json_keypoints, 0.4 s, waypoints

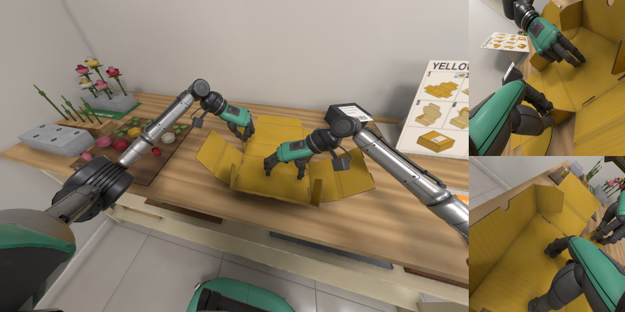R 485 -44 856, 0 2 -100, 0 100 2, 85, tips 15 -6 124, 24 94 126, 7 93 124, -10 41 65, -21 39 58. L 586 111 904, 22 -12 -97, -3 99 -13, 0, tips 15 -41 124, 24 -53 126, 6 -54 125, -10 -40 58, -21 -39 53. Base. Camera 145 21 1275, 66 19 -72, 24 -97 -4
{"right": {"points": [484.6, -46.3, 975.6, 484.9, -96.7, 854.8, 485.0, 8.1, 856.5], "thumb": [14.9, -6.1, 123.5], "index": [23.8, 94.0, 125.5], "middle": [6.5, 93.5, 124.2], "ring": [-9.8, 40.7, 64.7], "little": [-21.5, 39.3, 58.5]}, "left": {"points": [559.0, 125.4, 1019.8, 585.3, 121.1, 902.3, 585.8, 101.3, 904.9], "thumb": [15.0, -41.1, 124.5], "index": [23.9, -53.5, 126.1], "middle": [5.7, -54.5, 124.8], "ring": [-10.0, -40.1, 58.0], "little": [-20.9, -39.0, 52.7]}, "base": [0.0, 0.0, 0.000]}

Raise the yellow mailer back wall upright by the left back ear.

{"right": {"points": [485.3, -45.7, 961.1, 484.1, -96.1, 841.0, 484.1, 5.2, 841.2], "thumb": [15.2, -1.3, 124.4], "index": [23.7, 95.1, 125.5], "middle": [6.5, 94.9, 125.2], "ring": [-9.9, 40.7, 64.8], "little": [-21.2, 39.3, 58.5]}, "left": {"points": [512.0, 106.8, 1021.7, 557.1, 117.5, 910.6, 557.0, 97.5, 910.4], "thumb": [17.2, -60.0, 117.3], "index": [21.2, -42.4, 121.7], "middle": [5.3, -46.3, 120.7], "ring": [-9.9, -41.2, 56.4], "little": [-21.3, -40.8, 51.0]}}
